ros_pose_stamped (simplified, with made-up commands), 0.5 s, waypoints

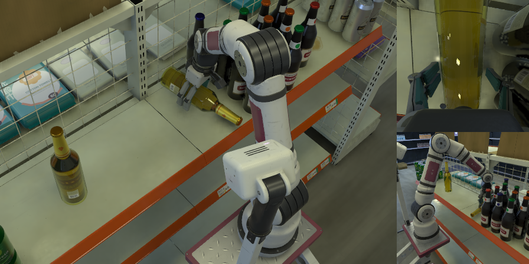R 745 -118 25, 13 3 -99, 15 -99 -1, 96. Camera 29 611 1189, 41 -44 -80, -67 -74 6
pose: {position: {x: 0.7454, y: -0.1177, z: 0.0252}, orientation: {x: -0.995, y: -0.075, z: -0.068, w: 0.010}}
gripper: {position: 0.0964}

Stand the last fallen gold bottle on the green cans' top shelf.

pose: {position: {x: 0.7453, y: -0.1177, z: 0.0254}, orientation: {x: -0.995, y: -0.074, z: -0.065, w: 0.012}}
gripper: {position: 0.0526}
